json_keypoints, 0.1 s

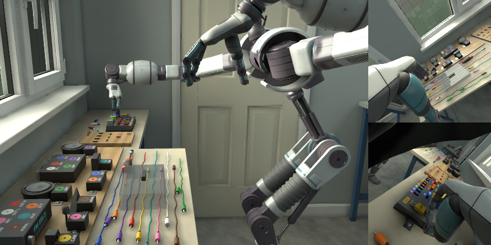R 813 -384 49, -2 7 -100, -16 99 7, 5, tips 24 40 133, 27 75 136, 9 56 81. L 361 581 370, 0 0 -100, -100 0 0, 119, tips 22 14 152, 30 -130 154, 6 -130 154. Base. Camera 445 1503 487, 0 -97 -25, -100 0 0
{"right": {"points": [815.0, -391.7, 168.4, 814.5, -395.7, 47.9, 810.7, -371.6, 49.6], "thumb": [24.1, 40.5, 133.4], "index": [26.9, 75.2, 135.8], "middle": [8.9, 55.7, 81.1]}, "left": {"points": [361.2, 581.5, 489.9, 291.6, 581.5, 369.9, 430.6, 580.9, 369.8], "thumb": [21.5, 13.6, 151.9], "index": [29.9, -129.7, 153.6], "middle": [5.8, -130.2, 154.5]}, "base": [0.0, 0.0, 0.000]}

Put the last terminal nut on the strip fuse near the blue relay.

{"right": {"points": [815.1, -391.1, 170.4, 814.6, -397.0, 49.8, 810.5, -370.5, 51.6], "thumb": [24.3, 41.2, 133.4], "index": [25.6, 80.2, 137.6]}, "left": {"points": [362.1, 582.3, 489.3, 292.4, 582.2, 369.4, 431.4, 581.6, 369.2]}}
